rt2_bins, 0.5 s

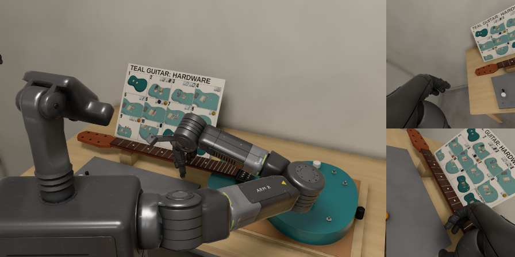R 430 -206 107, -1 1 -100, 98 18 -1, 35, tips 15 21 124, 24 72 125, 6 72 125, -10 40 66, -21 39 60. L 389 269 460, 1 -1 -100, -100 0 -1, 96, tips 15 12 123, 21 -106 124, 4 -106 125, -13 -107 122, -28 -104 102. Base. Camera -529 -263 817, 86 2 -51, 1 -100 -2

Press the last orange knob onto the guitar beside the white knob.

0 114 212 118 127 127 137 160 128 128 128 128 128 128 128 128 128 128 128 128 128 128 128 129 129 128 128 128 128 0 128 128 128 128 128 128 128 128 128 128 128 128 128 128 128 128 128 128
